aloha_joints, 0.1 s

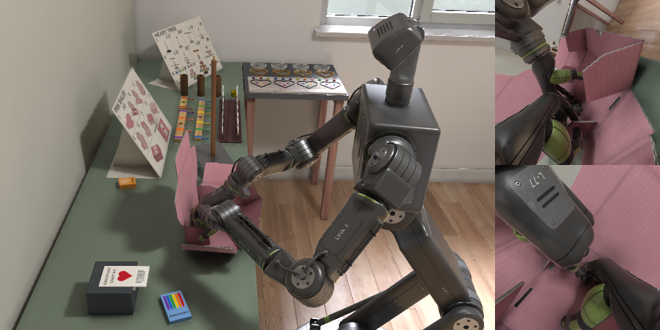R joints 38 14 -58 97 13 -77 52, 495 11 798, 1 7 -100, 99 16 3, 73, tips 14 2 125, 21 90 125, 5 90 126, -12 91 122, -27 91 109. L joints 37 38 -51 99 63 -45 -54, 515 86 819, 51 -7 -86, -6 99 -11, 0, tips 16 -38 106, 19 -51 109, 6 -46 62, -10 -43 56, -22 -42 51. Torso joints 409. Base. Camera 263 1307 1755, 9 -87 -49, -99 -12 4
[0.641, 0.655, -0.887, 1.733, 1.096, -0.790, -0.949, 0.00, 0.016, -0.038, 0.106, 0.019, -0.051, 0.109, 0.006, -0.046, 0.062, -0.010, -0.043, 0.056, -0.022, -0.042, 0.051, 0.663, 0.244, -1.007, 1.688, 0.221, -1.350, 0.907, 0.76, 0.014, 0.002, 0.125, 0.021, 0.090, 0.125, 0.005, 0.090, 0.126, -0.012, 0.091, 0.122, -0.027, 0.091, 0.109, 0.409, 0.000, 0.000, 0.000]

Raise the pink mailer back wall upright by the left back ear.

[0.635, 0.655, -0.896, 1.731, 1.100, -0.802, -0.944, 0.00, 0.022, -0.060, 0.092, 0.024, -0.029, 0.088, 0.006, -0.045, 0.063, -0.010, -0.043, 0.056, -0.021, -0.041, 0.052, 0.652, 0.244, -1.007, 1.657, 0.232, -1.333, 0.909, 0.74, 0.016, 0.005, 0.125, 0.021, 0.090, 0.125, 0.004, 0.092, 0.126, -0.012, 0.091, 0.122, -0.028, 0.092, 0.108, 0.409, 0.000, 0.000, 0.000]
